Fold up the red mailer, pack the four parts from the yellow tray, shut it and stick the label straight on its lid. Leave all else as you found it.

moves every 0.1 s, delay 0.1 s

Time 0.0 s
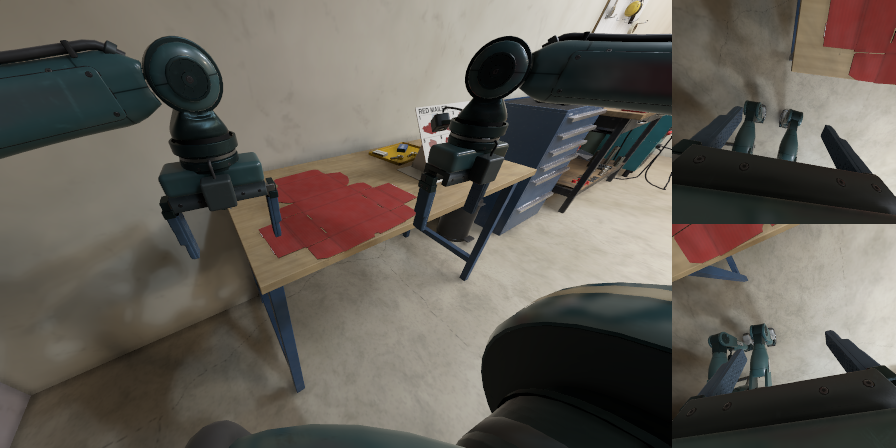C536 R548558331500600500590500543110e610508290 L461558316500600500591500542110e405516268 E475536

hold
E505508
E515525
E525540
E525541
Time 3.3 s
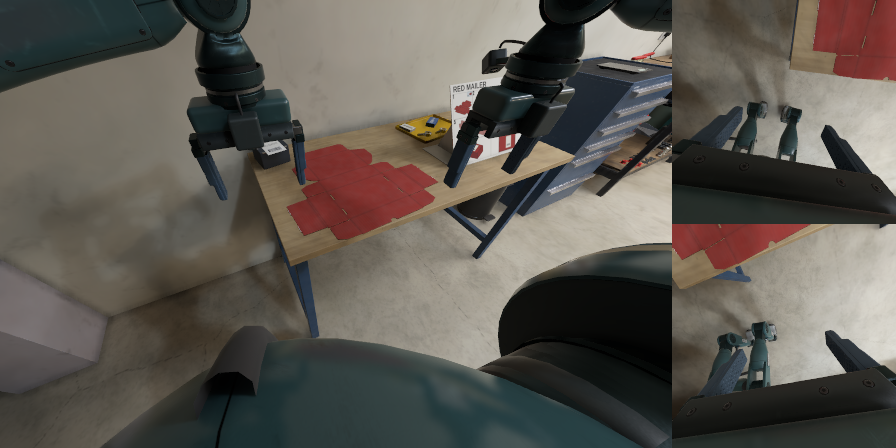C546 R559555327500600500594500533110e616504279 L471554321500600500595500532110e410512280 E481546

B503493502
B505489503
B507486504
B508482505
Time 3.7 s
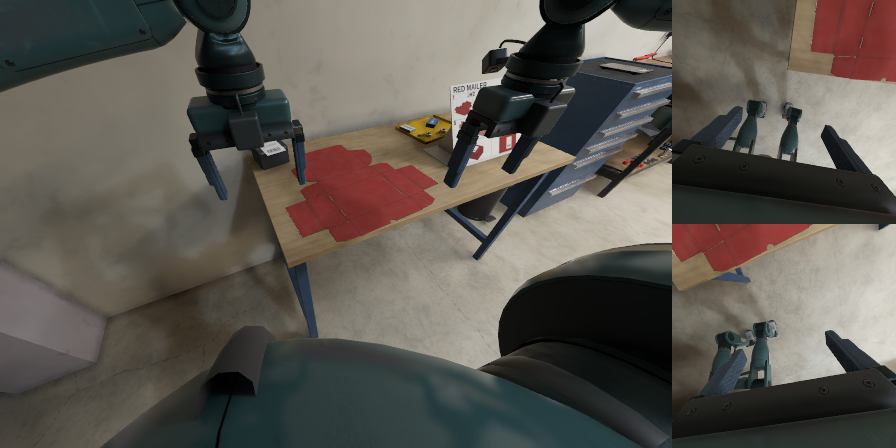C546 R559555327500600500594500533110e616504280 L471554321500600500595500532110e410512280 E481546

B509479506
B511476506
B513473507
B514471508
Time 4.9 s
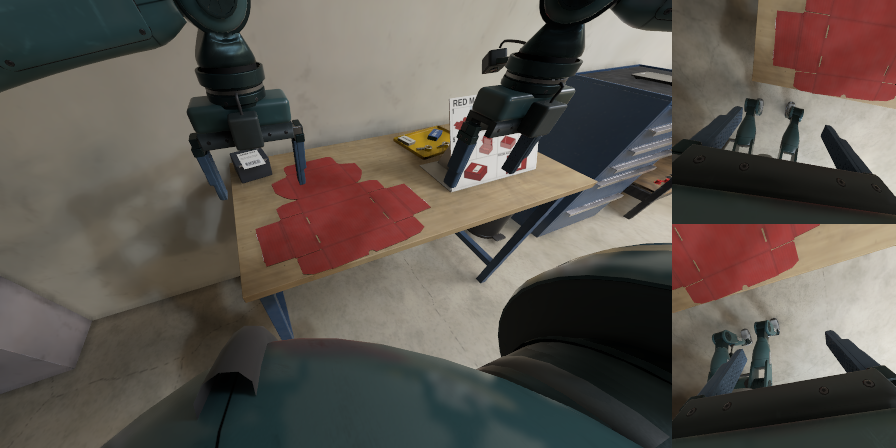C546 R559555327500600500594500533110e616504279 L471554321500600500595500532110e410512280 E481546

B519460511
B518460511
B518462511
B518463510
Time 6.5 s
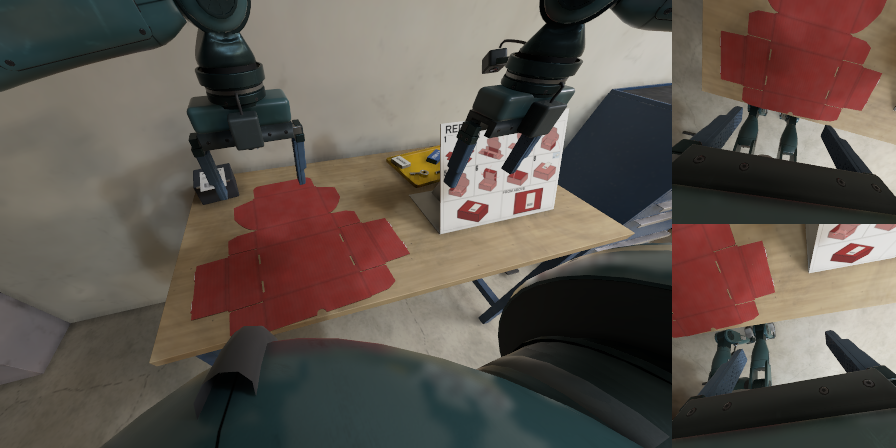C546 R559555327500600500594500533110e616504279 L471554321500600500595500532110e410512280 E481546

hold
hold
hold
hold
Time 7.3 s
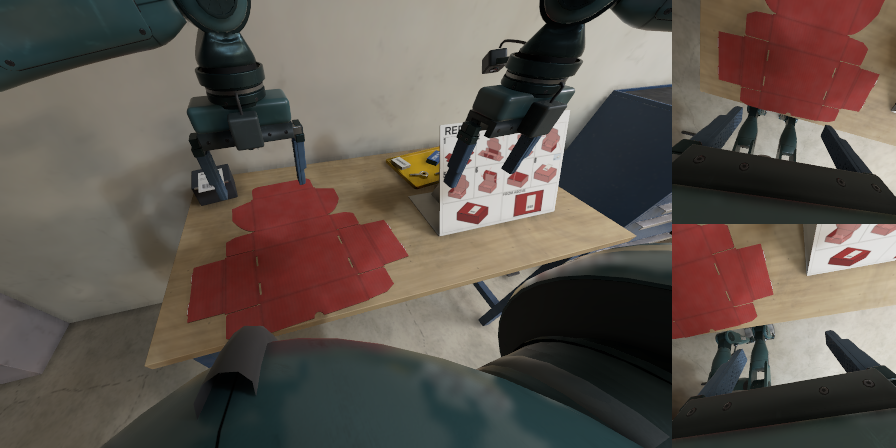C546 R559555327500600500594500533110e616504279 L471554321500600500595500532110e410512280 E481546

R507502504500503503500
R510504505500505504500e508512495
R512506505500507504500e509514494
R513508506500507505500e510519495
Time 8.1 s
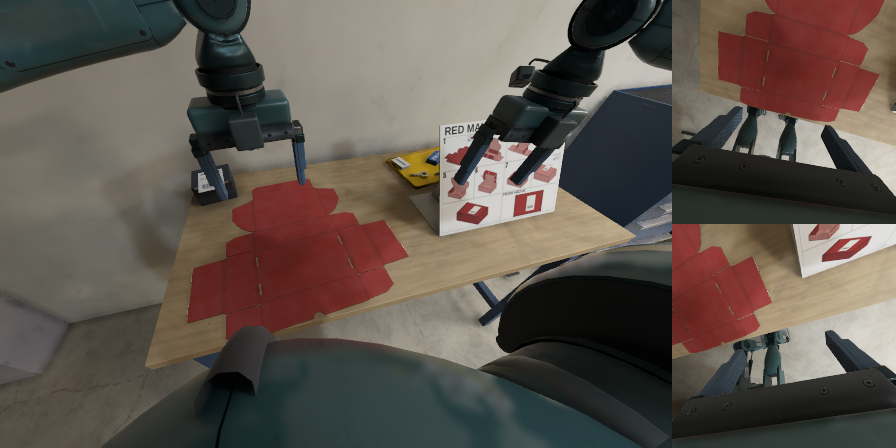C546 R567561332486599500598514517110e623517277 L471554321500600500595500532110e409512280 E481546

R501522510497505507500e504535508
R496523512497504507500e501534512
R490525513496503506500
R483525513496501505500e492534522 Le500501500
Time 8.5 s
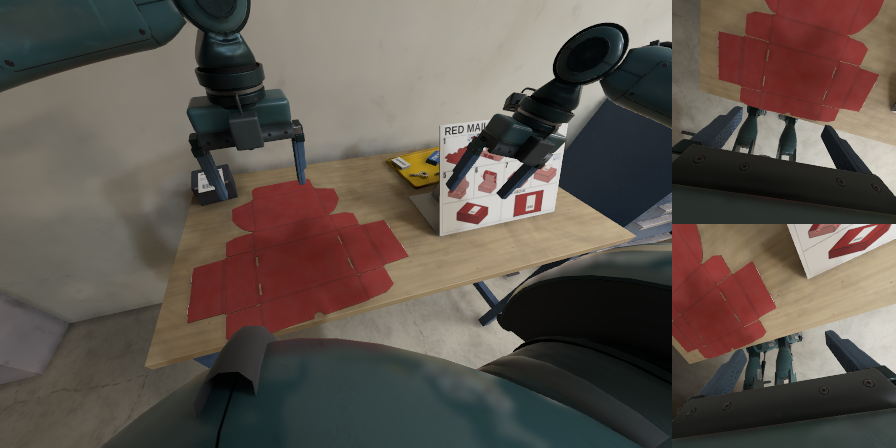C546 R566570337475597497596525509110e625532280 L471554321500600500595500532110e409512280 E481546

R477524513497498503500e489531525
R472520515498496502500e485525528
R469518514498495500500e481519531
R467514514499495498500e478513532
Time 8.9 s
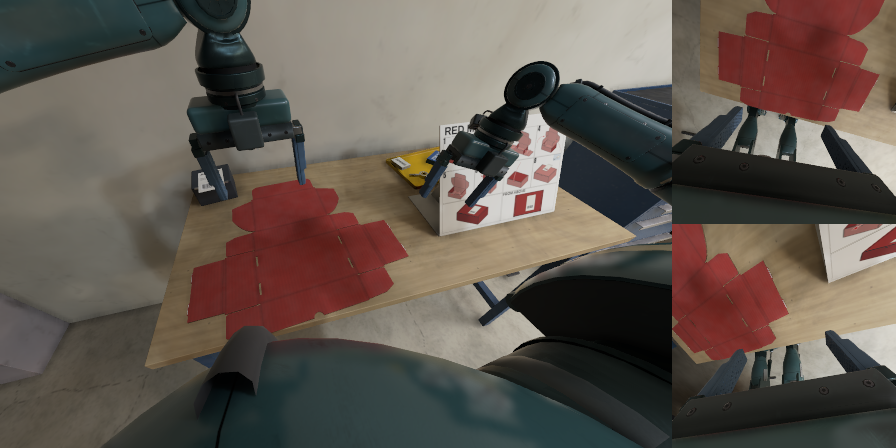C546 R556580343471595491595529511110e620545290 L471554321500600500595500532110e410512280 E481546

R466511513500494496500e476508532
R467508512501493495500e475501531
R469504512502493494500e475496529
R472501511503494493500e474493527
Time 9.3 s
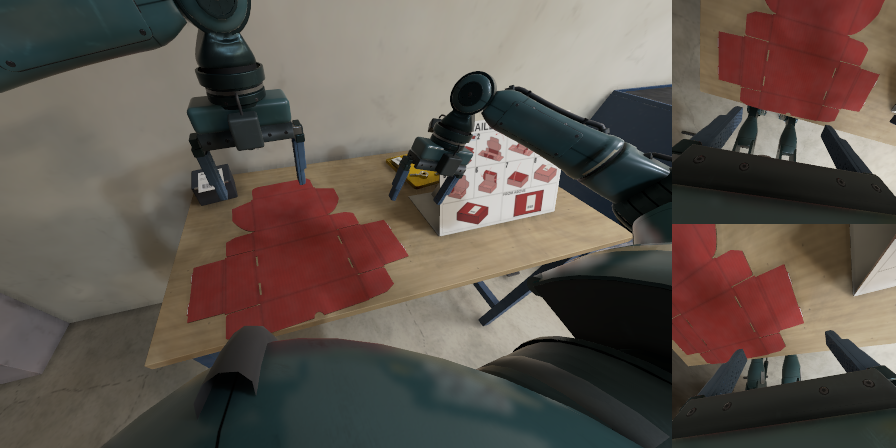C546 R542584348479597489595523520110e610549304 L471554321500600500595500532110e410512280 E481546

R475499510504494492500e476492523
R479498510505495492500e479489519
R483497509505496493500e481487516
R486496508504496493500e485487512
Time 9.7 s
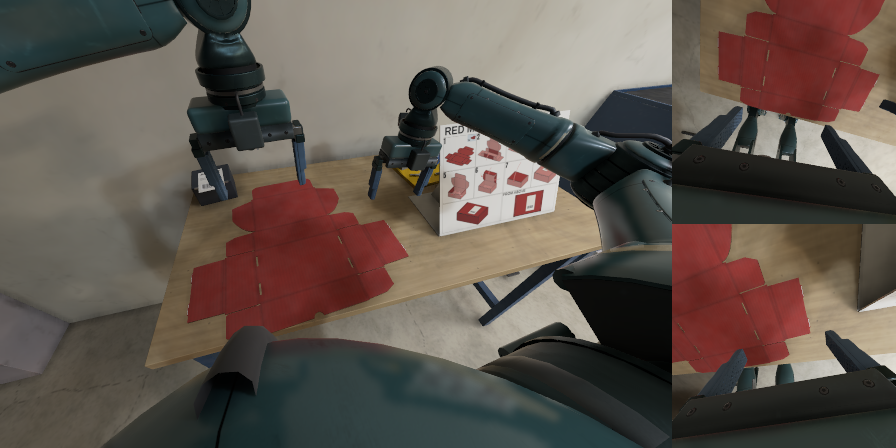C546 R532583353491599494595510529110e599545314 L471554321500600500595500532110e410512280 E481546

R489496507504497494500e485489511
R492496505503498496500e490492507
R496497503502499497500e494494504
R498498502
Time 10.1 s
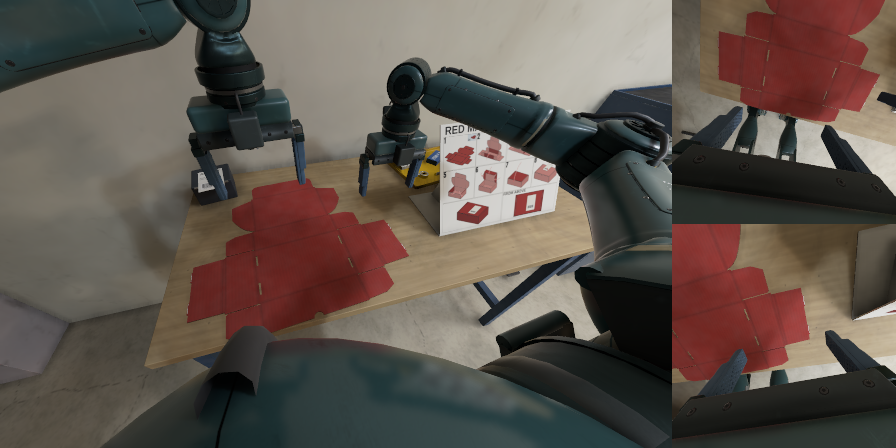C546 R528581355499600499595501533110e593540319 L471554321500600500595500532110e410512280 E481546

hold
R500501500
hold
hold
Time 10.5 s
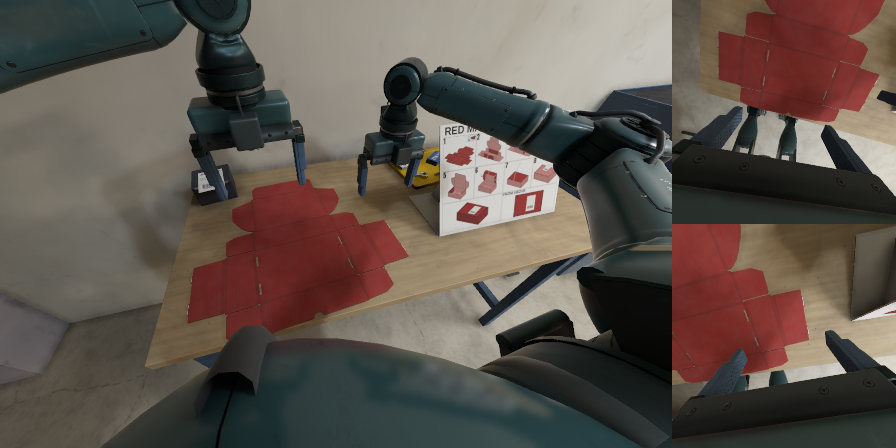C546 R528582356500600499594500533110e592540319 L471554321500600500595500532110e410512280 E481546

R496507510501500500460 L489509504500500500460
R491516521501499500460 L476518509500500500460
R486524531500499500460 L464528514500500500460
R484528537500500500460 L458532516500500500460
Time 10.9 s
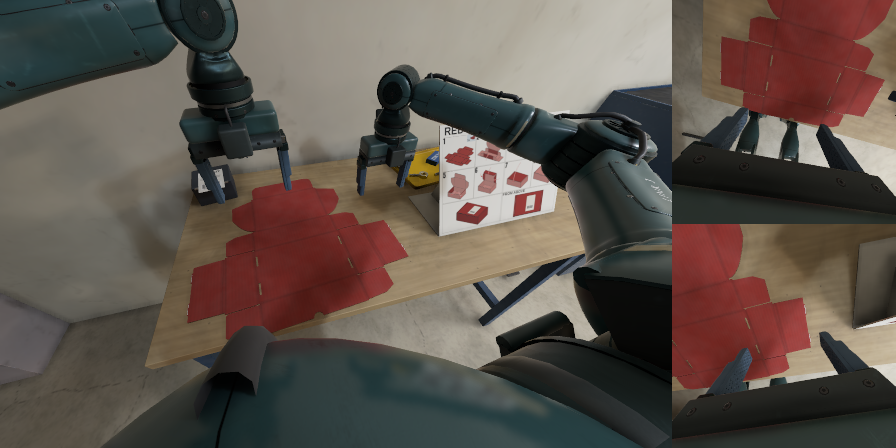C546 R524587363500600500594500534086e587542322 L462561325500600500595500532087e404517278 E481546

R484531538500500500460 L455535517500500500460
R485533535500500500460 L454535517500499500460
R488534528501500500460 L455535517500499500460e482518490
R491535520501500500460 L455535517500500500460e486516492
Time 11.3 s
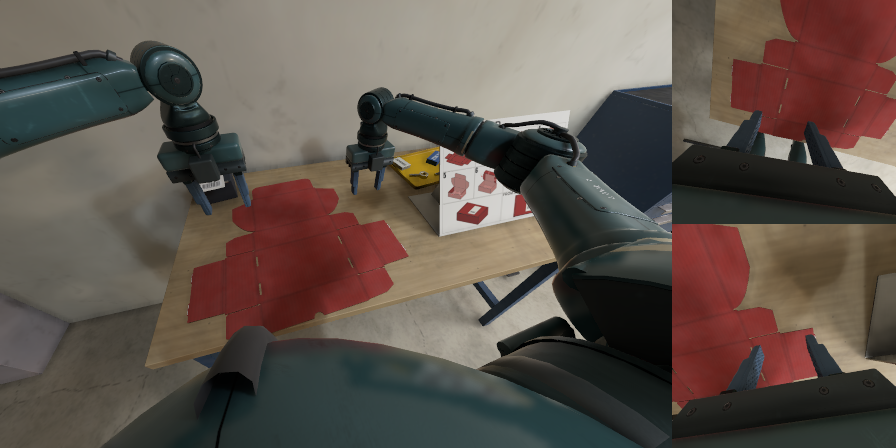C546 R519599377500600499594500534055e576546326 L445574331500600500594500533056e397524275 E481546

R495534511501500500460 L455534517500500500460
R497533505501500500460 L454535517500500500460
R499526501 L455535517500500500467
R500518500e498505500 L458535516501500501500
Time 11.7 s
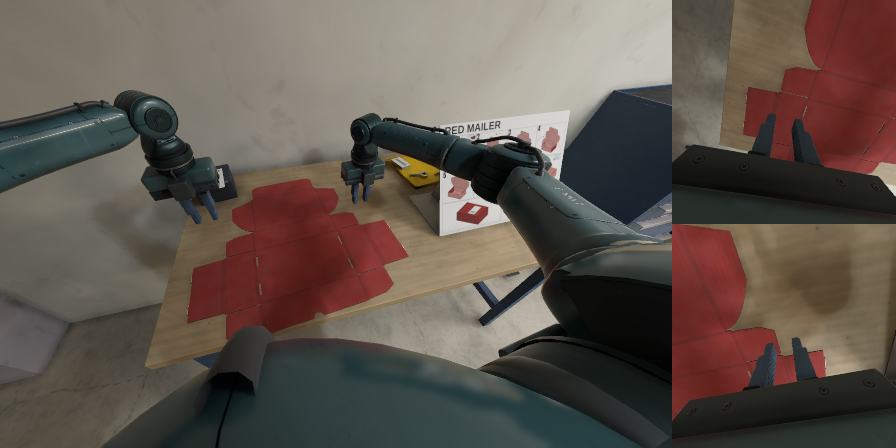C546 R516613381500600500594500534019e569552327 L426589338500600499594500533020e391532272 E481546

R500509500 L466537513
L475539510
L485539506
R500500500 L494535503e504515503
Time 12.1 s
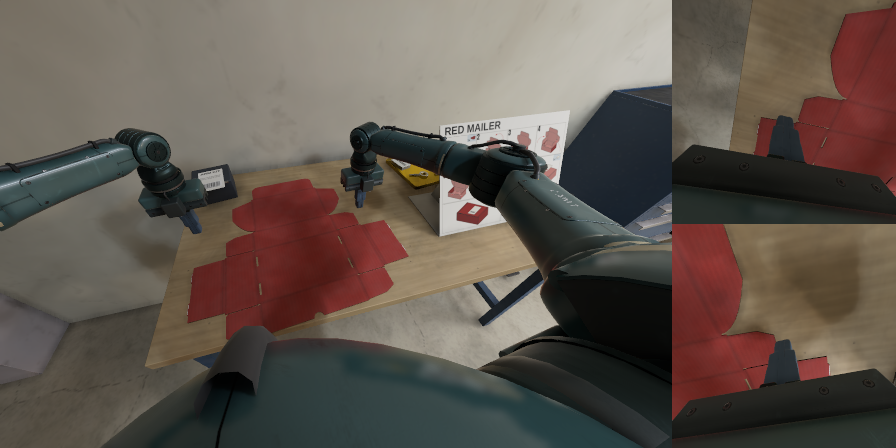C546 R516616381500600501594500534000e569553327 L413605344500600500594500533000e391540272 E481546

L499528501e504510504
L500520501
L500510500
L500503500
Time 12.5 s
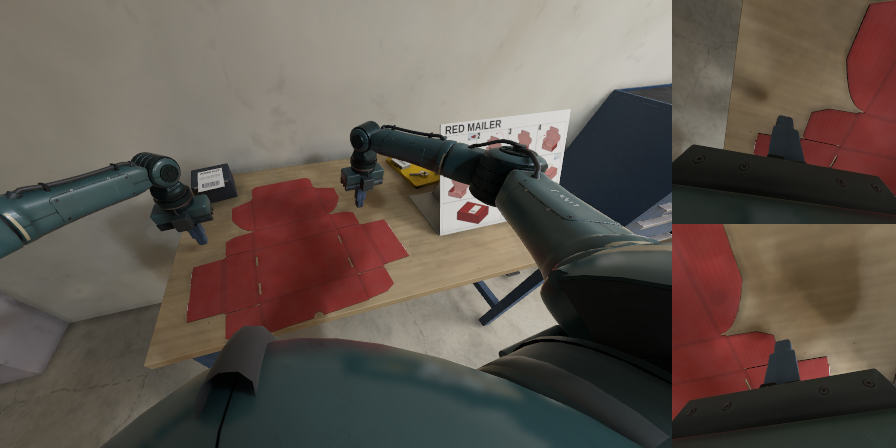C546 R516616381500600501594500534000e569553327 L412616344500600500594500533000e392545273 E481546

hold
hold
R503507497 L505506498
R505513493 L510512496
R506518492500501500500 L512518496
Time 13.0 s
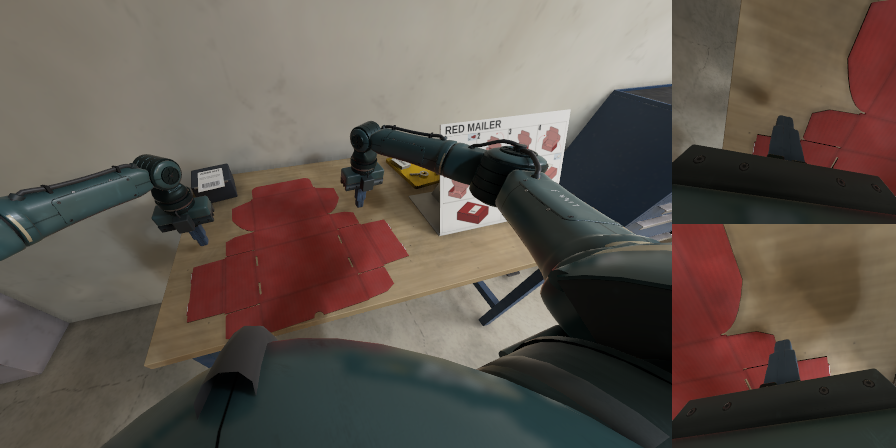C546 R517617381500600501594500534000e569553327 L413617344500600500594500533000e392546273 E481546

R505519493 L511519497
R503516496 L507516498
R501510498 L503510499
R499505500 L501506500
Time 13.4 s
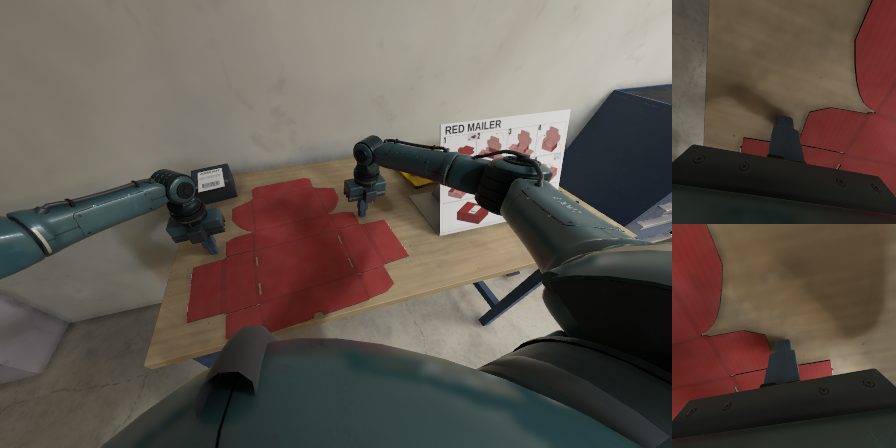C546 R519624378500600501594500533000e572557326 L417624343500600500594500533000e394550273 E481546

R499504500
hold
hold
R496503498 L505504501
R492502497 L509502502
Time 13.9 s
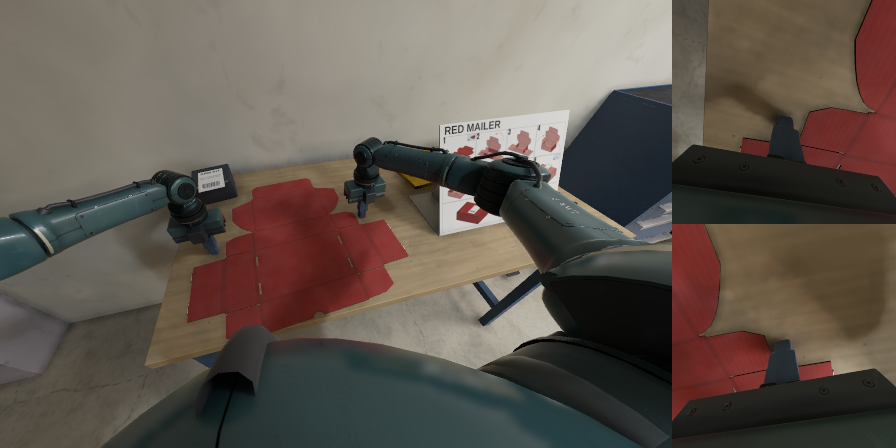C546 R519624378500600501594500533000e572557326 L416624343500600501594500533000e394550274 E481546

R489501496 L513502503
R488501496 L511501503
L508501502
hold
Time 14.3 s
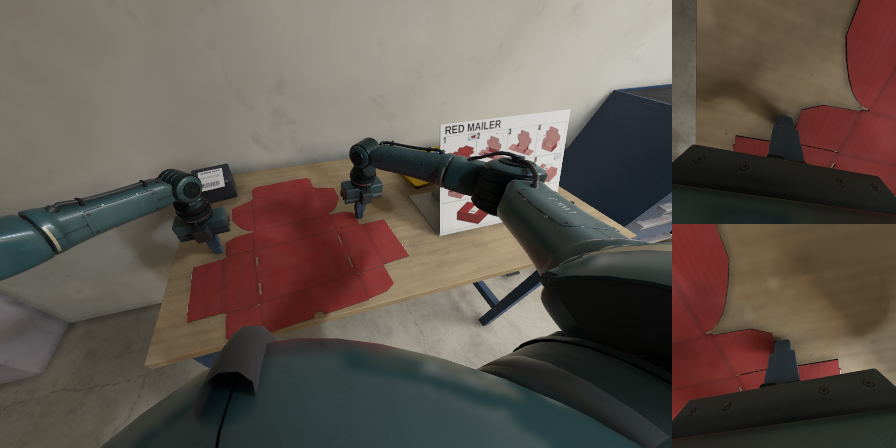C546 R516624377500600501594499533000e571557326 L420624343499600500594501533000e395550275 E481546

hold
hold
R497501499e498497501 L502501501
R496501499 L503501501
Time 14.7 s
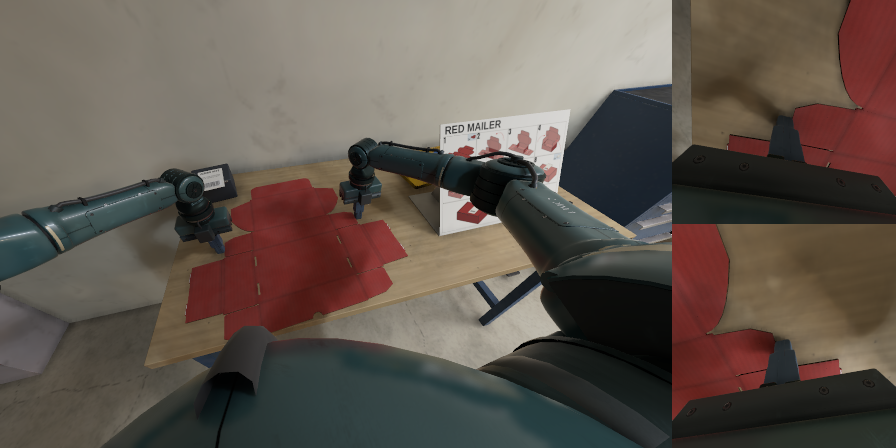C546 R515624376500600501594500533000e570557326 L420624344499600500594501533000e396550275 E481546

hold
hold
R495495498 L504496501
R494489498 L505489502
R492482498 L507481503
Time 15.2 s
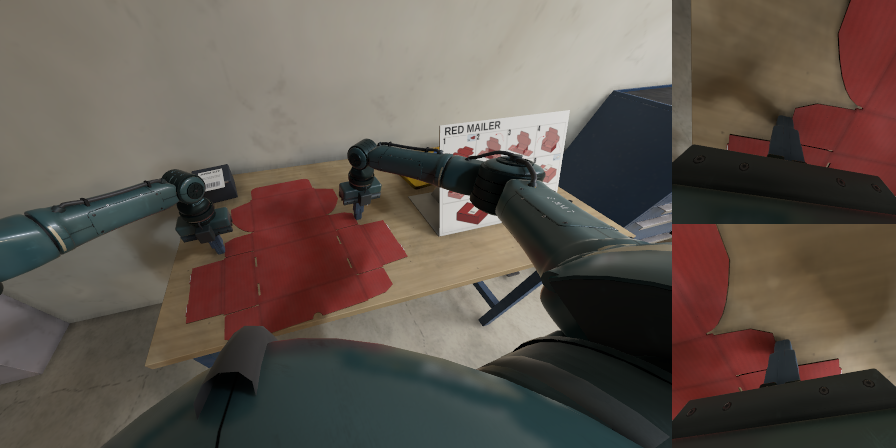C546 R515624376501600501595499533000e570557326 L420624343499600500594501533000e396550275 E481546

R490478496 L510477503
R486477495 L514477504
R485480495 L515480505
R494488498 L506488502500501498500
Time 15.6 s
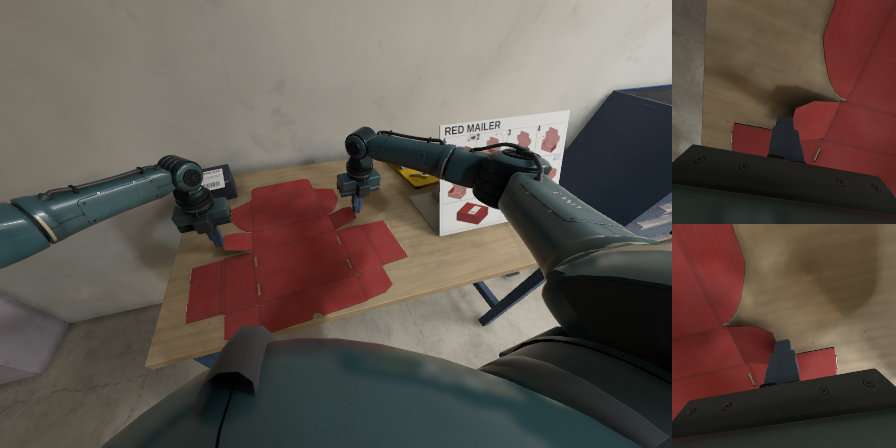C546 R513615375501600501595499533000e570553327 L423614345498600500594502533000e396545277 E481546

R506498502 L493498497e494496496
R514510505 L485511495
R514519505 L485518495
R510524504 L491524497
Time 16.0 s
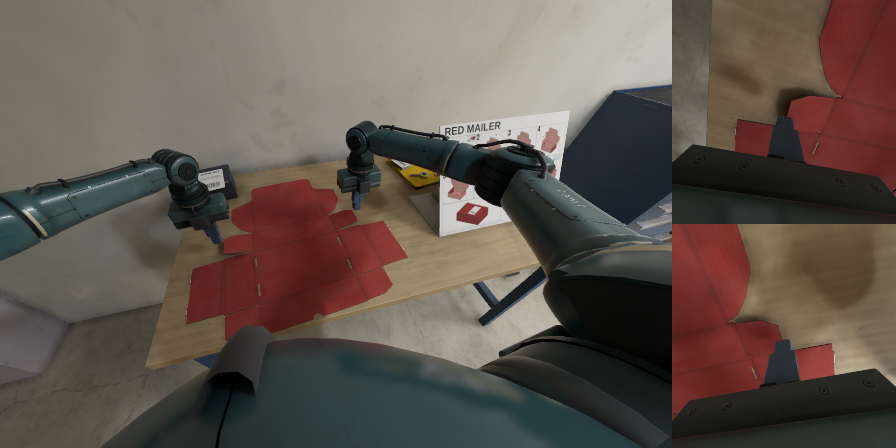C546 R514615376500600501594500533000e571553327 L421614344500600500595500532000e395545275 E481546

R505522502 L495521499
R497513499 L503513501
R492503497 L508503503
R489493497 L511494504
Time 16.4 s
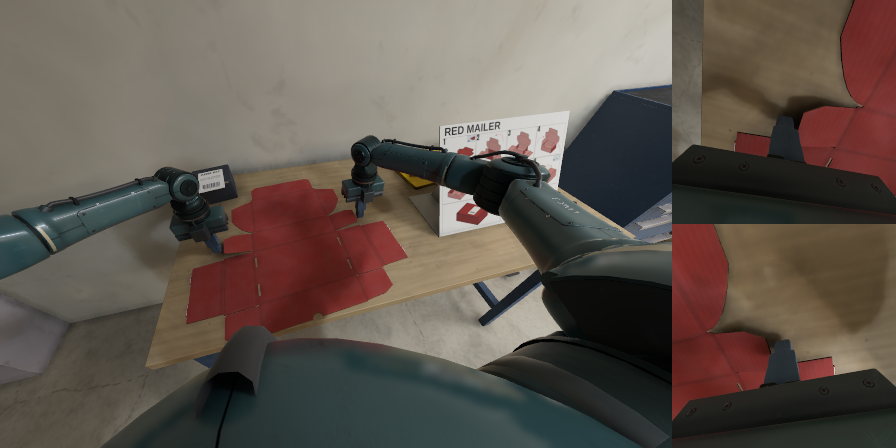C546 R516623377500600500594500533000e571557326 L419623343500600500595500533000e395550274 E481546

R489487496 L511488504
R486484495 L514484504
R482485494 L518483506
R477486492e491491504 L522485507
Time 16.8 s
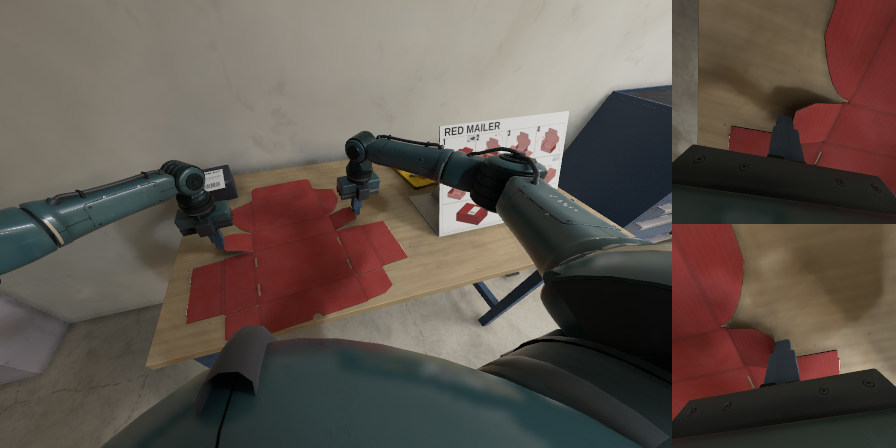C546 R513619376501600501595499533000e570555327 L423618345499600500594501533000e396548276 E481546

R473488491e488493505 L526488509e514493510
R469493490 L530493510e517494513
R470498490 L530497511
R472496490 L529496510
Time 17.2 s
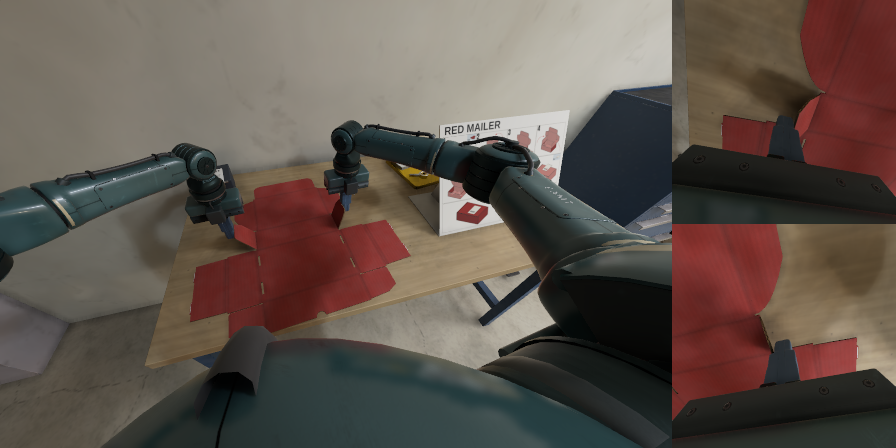C546 R504612372500600501594499533000e565552328 L432612347500600500595500532000e401544280 E481546

R473499490 L527499509
R474505492 L525506508
R477511493 L523512508
R480517493 L520517507
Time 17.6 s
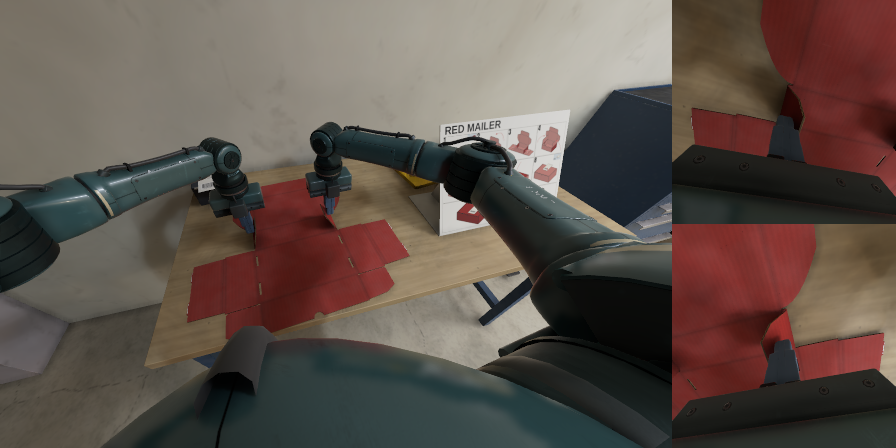C546 R492612368500600501594500533000e557553329 L443612351500600500595500533000e410545285 E481546

R484521494 L516520506
R489521496 L511521504
R495515499 L505516502
R507491502 L493491497e490491497
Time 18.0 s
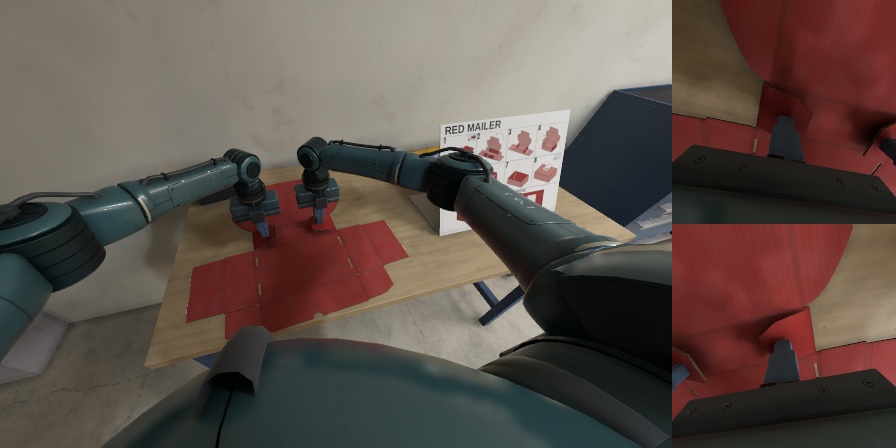C546 R486620366500600501594500533000e551557328 L450620354500600500595500533000e418550288 E481546

R519464506 L481464493
R525450509e525474504 L474450492
R524453508e521475503 L475453492
R516471505 L484471495
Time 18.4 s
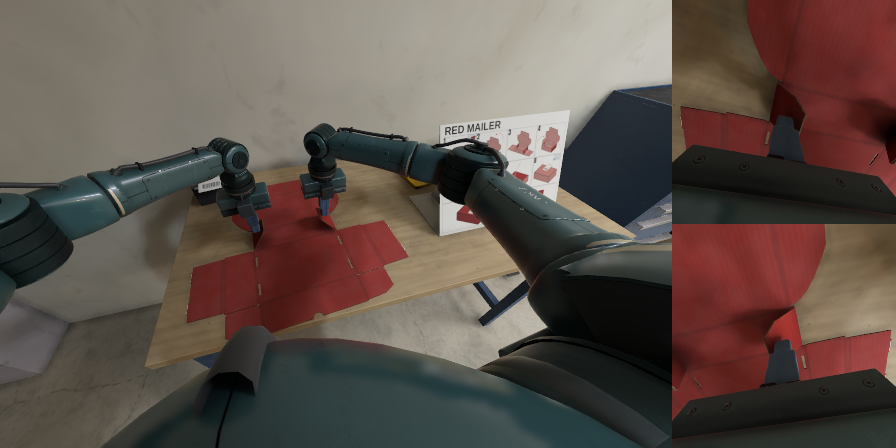C546 R493607368500600501594500533000e559549330 L443606351500600500595500533000e408541284 E481546

L494490498
R501500501
L500500500
hold
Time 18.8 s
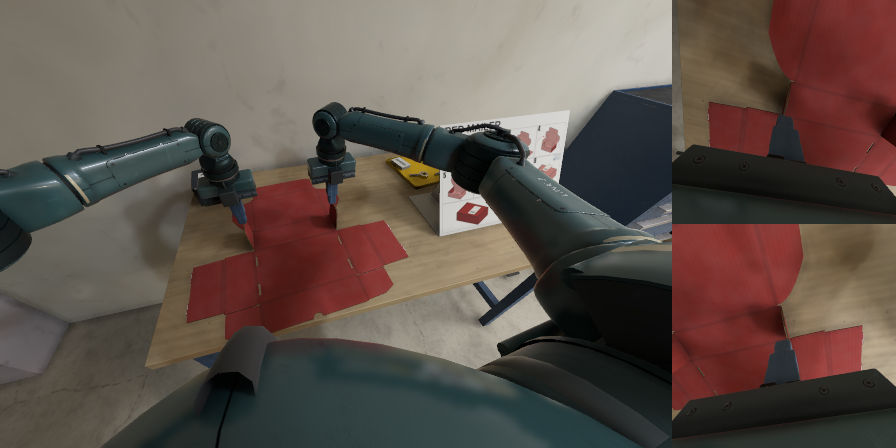C546 R496602369500600501594500533000e560548329 L440602350500600500595500533000e406540283 E481546

hold
hold
R514496495 L490496488
R530492489 L482492473
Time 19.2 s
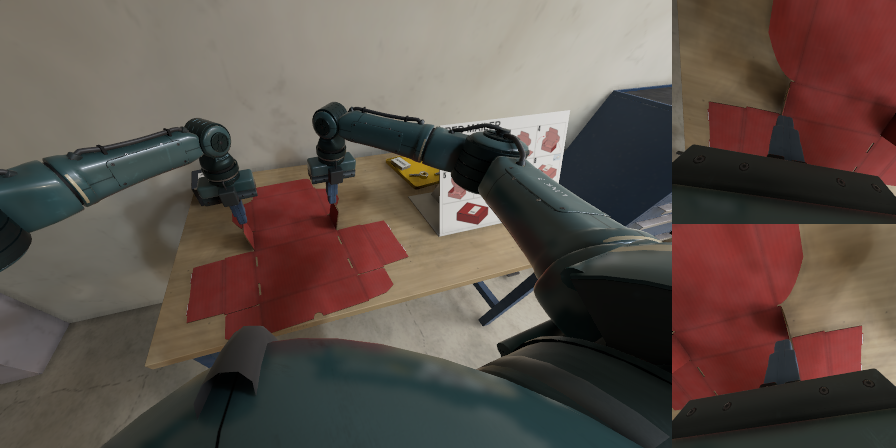C546 R496602369500600501594500533000e560548329 L440602350500600500595500533000e406540283 E481546

R541496476 L482496456
R543504463 L489505444e458498466
R542513455 L495513438e461501464
R538518451 L500517436e469503466
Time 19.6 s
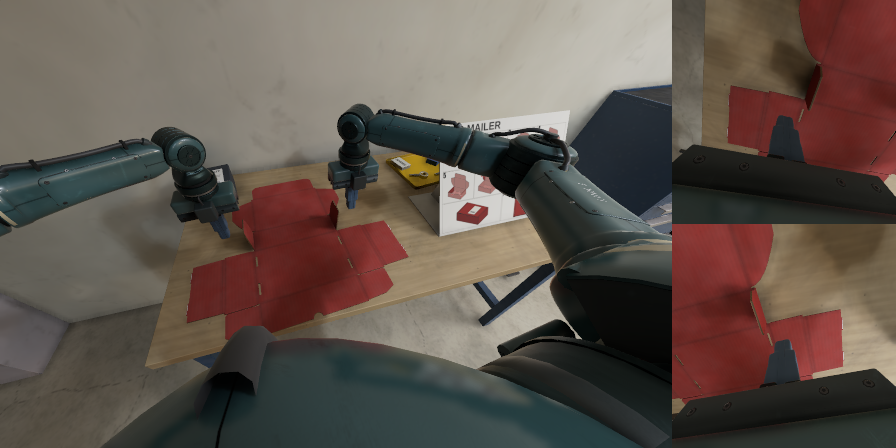C546 R511602360500600501594500533000e578548325 L434601334500600501595500533000e391538272 E481546

R537521450500500499500 L502520436e473505467
R536521450e542501472 L503521437
R534525452e538500471 L504525440
R530530456e532501472 L505530446
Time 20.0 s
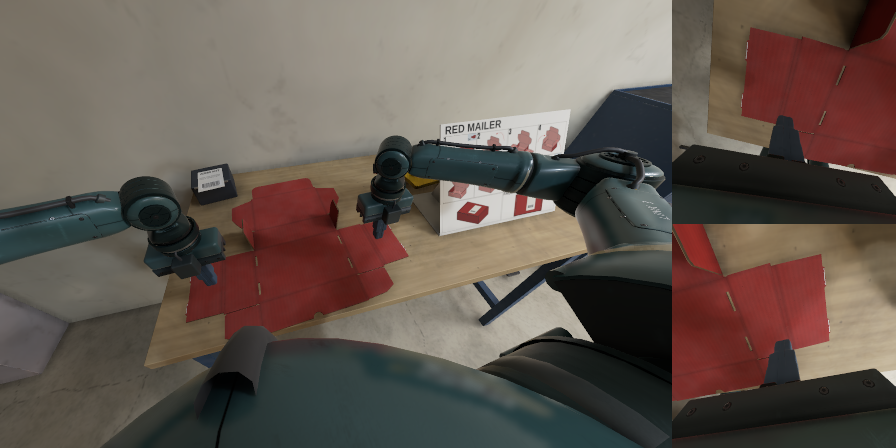C546 R527609339500600501594500533000e598550314 L434608307499600501595500533000e379539257 E481546

R519533469 L505532462
R508530483 L504530481
R501522493 L503522494
R498514497 L503514499
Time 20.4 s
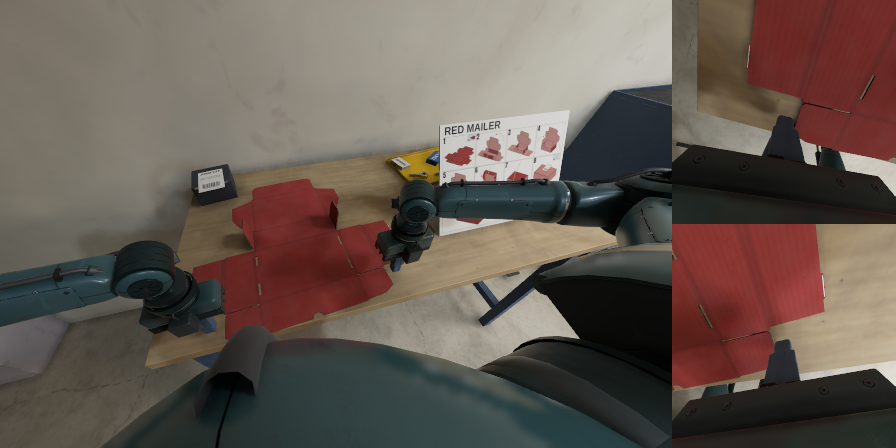C546 R535622325500600501594500533000e607552306 L436621291500600501595500533000e375546251 E481546

R493506497 L507506502
R490502497 L510502504
R491502498500500500500 L508501503
L504501502
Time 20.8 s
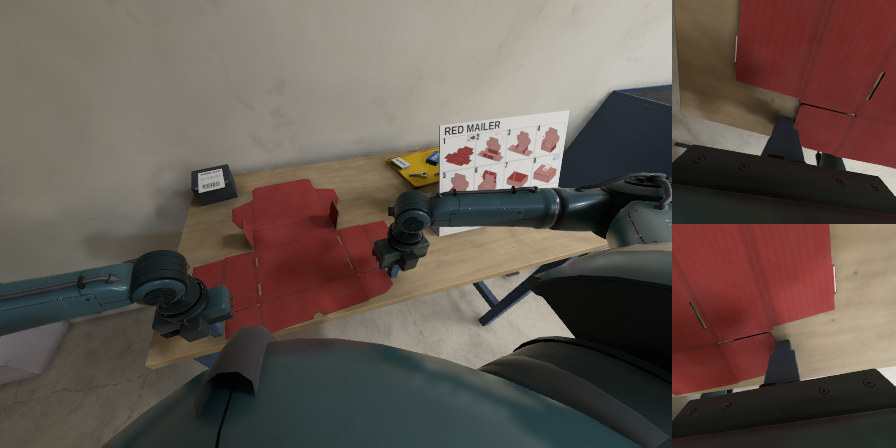C546 R534625324500600501594500533000e605554308 L438624291499600500594501533000e377548254 E481546

hold
hold
R495496499 L504495502
R495490499 L505489502
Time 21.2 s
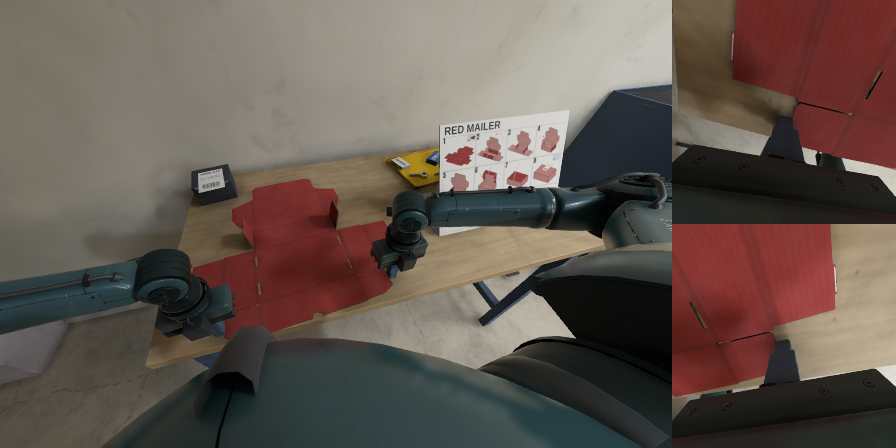C546 R534624324502600501595498533000e605554308 L438624291498600500594502533000e377548254 E481546

R493482498 L507481503
R490478497 L510478504
R486477496 L513478505
R485479495 L513479505
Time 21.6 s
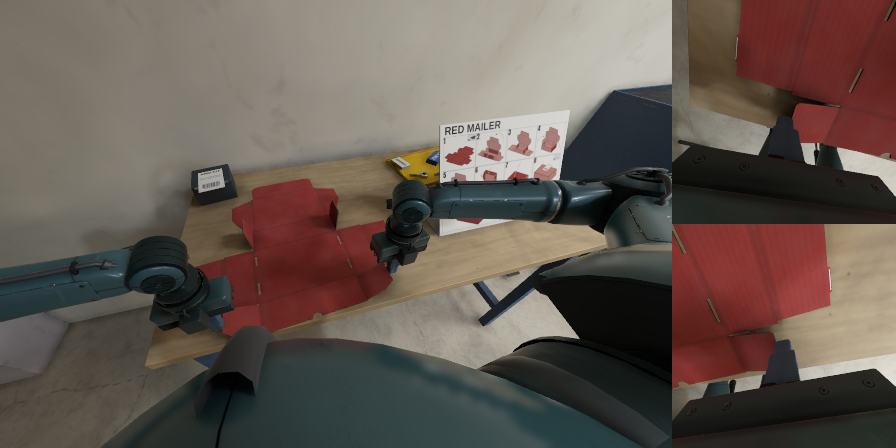C546 R532617323502600501595498532000e605552308 L440617292498600500594502533000e377545255 E481546

R495488498 L504487502
R507498502 L492497498
R514510505 L485510495500500499500
R514519505 L486519495
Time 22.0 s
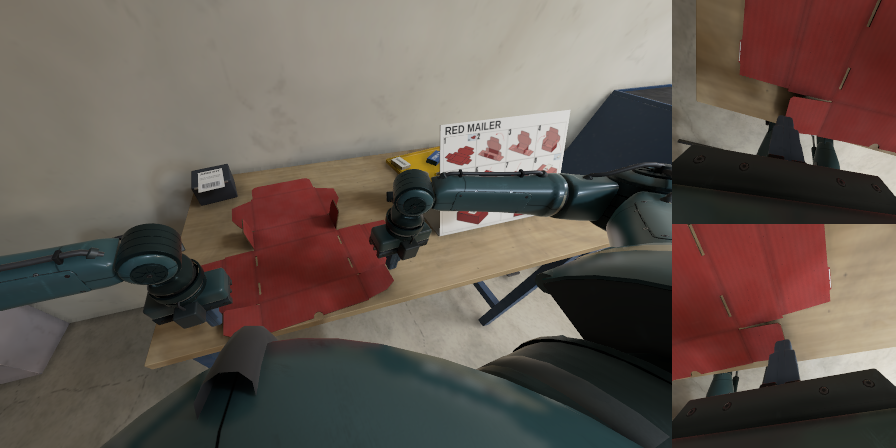C546 R532614323500600501594499533000e605551309 L440613292499600500595500532000e377543255 E481546

R510523504 L491523497
R504521502 L496521499
R497513499 L503513501
R492504497 L508504503e505501509
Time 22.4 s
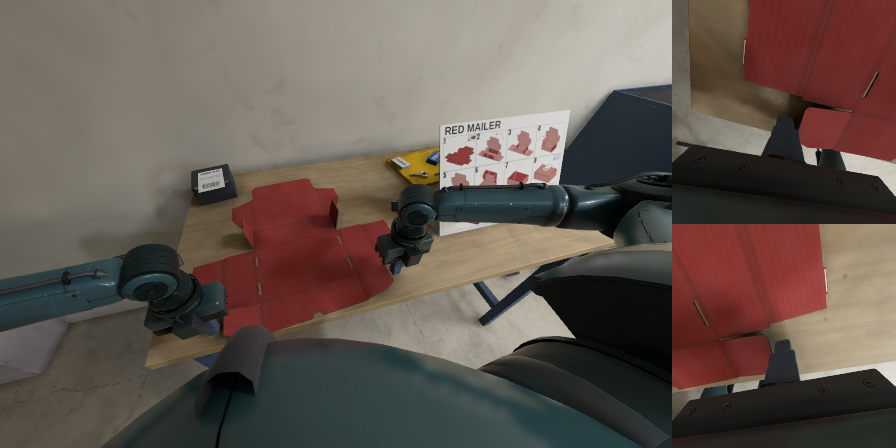C546 R535623324500600500594500533000e607553306 L437622291500600500595500532000e376547251 E481546

R489494496 L511494504e505494511
R489487497e493496508 L511487504e505493510
R486484496 L513484504
R482484494 L517484505
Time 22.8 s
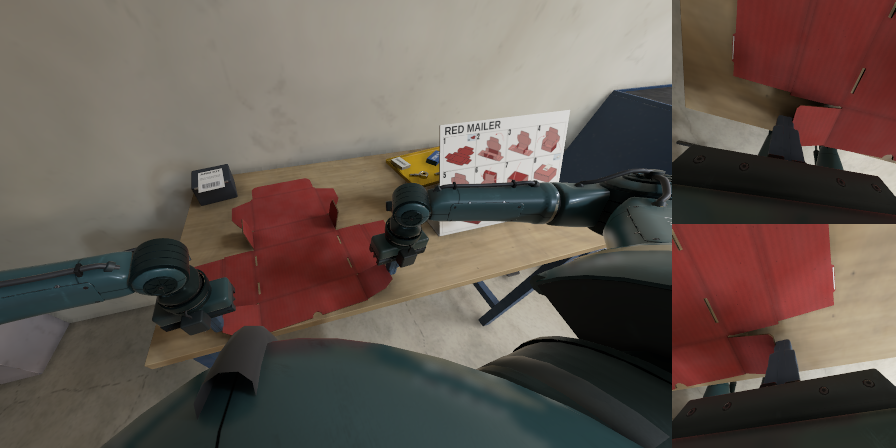C546 R531618323501600501595498533000e604552309 L441618292499600500595501533000e378545256 E481546

R478485492 L521485507
R474488491 L524488508
R470493490 L529493510
R470495491 L529496511
